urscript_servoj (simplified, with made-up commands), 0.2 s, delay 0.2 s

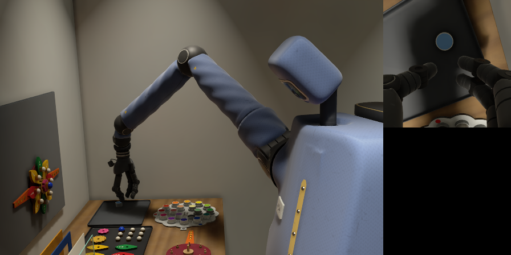R joints -28 129 -29 82 -29 40 -122, 551 -950 60, -1 0 -100, -66 -75 0, 31, tips 0 -27 177, 15 26 178, -15 26 178. Torso joints 572. Base. Camera 522 941 707, -14 -97 -18, -99 15 -4
servoj([-0.4950, 2.2519, -0.5106, 1.4318, -0.5081, 0.7055, -2.1351])
rq_move(204)
set_thumb([0.000, -0.027, 0.177])
set_index([0.015, 0.026, 0.178])
set_middle([-0.015, 0.026, 0.178])
set_torso([0.572])
set_base([0.000, 0.000, 0.0000])

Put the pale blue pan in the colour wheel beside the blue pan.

servoj([-0.5966, 2.2455, -0.4412, 1.3265, -0.4931, 0.7466, -2.1297])
rq_move(203)
set_index([0.015, 0.025, 0.178])
set_middle([-0.015, 0.025, 0.178])
set_base([0.000, 0.000, -0.0003])
